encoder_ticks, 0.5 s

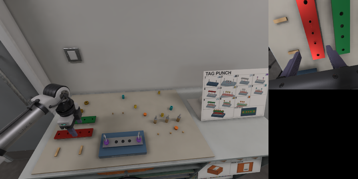R joints -94 92 83 117 -96 -95 67, 590 250 966, -1 -1 -100, 100 0 -1, 63. Torso joints 657. Base. Head -5 39. Camera 256 -7 1460, 78 -7 -63, -8 -100 0
977,3097,2996,3378,956,963,2810,63,657,0,0,2048,1993,2491

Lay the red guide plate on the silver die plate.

973,3073,3035,3325,1005,984,2876,63,657,0,0,2048,1993,2491
